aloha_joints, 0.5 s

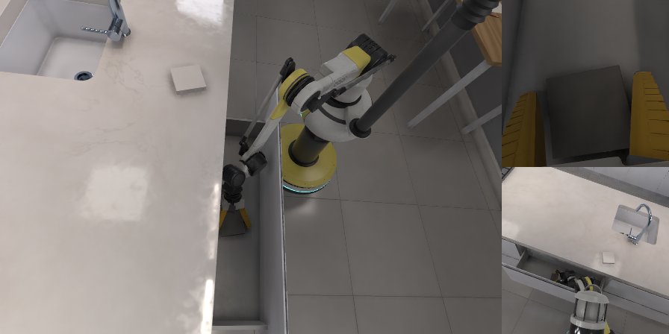R joints -42 82 160 32 72 117, 442 545 17, -10 58 -81, 99 17 0, 111. Torso joints 16. Camera 535 779 1127, -13 -43 -90, -99 -2 15
[-0.734, 1.428, 2.793, 0.552, 1.249, 2.045, 1.00, 0.016]

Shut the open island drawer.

[-0.821, 1.321, 2.618, 0.522, 1.211, 2.125, 0.91, 0.016]
